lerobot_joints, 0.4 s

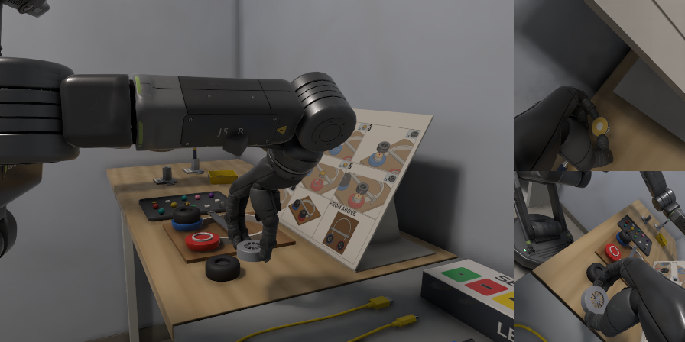R joints 109 46 -102 59 134 -99 -104, 534 -319 90, 0 0 -100, -48 88 0, 40, tips 16 19 124, 23 74 125, 6 74 125, -10 43 56, -22 42 51. L joints 82 28 -61 52 55 -61 17, 740 258 3, 0 0 -100, -100 7 0, 15, tips 17 -25 107, 17 -66 108, 6 -43 66, -10 -40 58, -21 -39 53. Torso joints 183. Base. Camera 461 -853 315, 14 97 -21, 99 -14 0
{"right_j1.pos": 108.7, "right_j2.pos": 46.3, "right_j3.pos": -101.6, "right_j4.pos": 59.1, "right_j5.pos": 133.7, "right_j6.pos": -99.1, "right_j7.pos": -103.9, "right_grip.pos": 41, "right_thumb_x.pos": 15.7, "right_thumb_y.pos": 19.1, "right_thumb_z.pos": 124.3, "right_index_x.pos": 23.0, "right_index_y.pos": 73.7, "right_index_z.pos": 125.3, "right_middle_x.pos": 5.8, "right_middle_y.pos": 73.9, "right_middle_z.pos": 125.3, "right_ring_x.pos": -9.9, "right_ring_y.pos": 42.5, "right_ring_z.pos": 55.9, "right_little_x.pos": -22.0, "right_little_y.pos": 42.1, "right_little_z.pos": 50.7, "left_j1.pos": 81.9, "left_j2.pos": 28.0, "left_j3.pos": -60.7, "left_j4.pos": 52.2, "left_j5.pos": 54.7, "left_j6.pos": -60.6, "left_j7.pos": 17.0, "left_grip.pos": 16, "left_thumb_x.pos": 17.1, "left_thumb_y.pos": -24.9, "left_thumb_z.pos": 107.0, "left_index_x.pos": 17.3, "left_index_y.pos": -66.4, "left_index_z.pos": 107.9, "left_middle_x.pos": 6.1, "left_middle_y.pos": -43.5, "left_middle_z.pos": 65.8, "left_ring_x.pos": -9.6, "left_ring_y.pos": -40.0, "left_ring_z.pos": 58.5, "left_little_x.pos": -21.2, "left_little_y.pos": -39.5, "left_little_z.pos": 53.0, "t1.pos": 182.9, "forward.pos": 0.0, "left.pos": 0.0, "turn_left.pos": 0.0}

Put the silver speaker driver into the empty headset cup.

{"right_j1.pos": 108.7, "right_j2.pos": 46.5, "right_j3.pos": -101.6, "right_j4.pos": 59.4, "right_j5.pos": 133.7, "right_j6.pos": -99.1, "right_j7.pos": -103.8, "right_grip.pos": 26, "right_thumb_x.pos": 17.0, "right_thumb_y.pos": 53.1, "right_thumb_z.pos": 113.3, "right_index_x.pos": 21.7, "right_index_y.pos": 55.4, "right_index_z.pos": 120.4, "right_middle_x.pos": 6.1, "right_middle_y.pos": 57.0, "right_middle_z.pos": 119.9, "right_ring_x.pos": -10.0, "right_ring_y.pos": 42.7, "right_ring_z.pos": 55.8, "right_little_x.pos": -21.6, "right_little_y.pos": 42.1, "right_little_z.pos": 50.6, "left_j1.pos": 80.7, "left_j2.pos": 38.6, "left_j3.pos": -60.4, "left_j4.pos": 71.9, "left_j5.pos": 59.2, "left_j6.pos": -66.2, "left_j7.pos": 18.1, "left_grip.pos": 1, "left_thumb_x.pos": 17.5, "left_thumb_y.pos": -29.6, "left_thumb_z.pos": 105.1, "left_index_x.pos": 18.5, "left_index_y.pos": -59.4, "left_index_z.pos": 105.3, "left_middle_x.pos": 6.1, "left_middle_y.pos": -44.5, "left_middle_z.pos": 62.8, "left_ring_x.pos": -9.6, "left_ring_y.pos": -41.5, "left_ring_z.pos": 56.0, "left_little_x.pos": -21.1, "left_little_y.pos": -40.2, "left_little_z.pos": 52.1, "t1.pos": 182.9, "forward.pos": -0.2, "left.pos": -0.2, "turn_left.pos": 0.0}
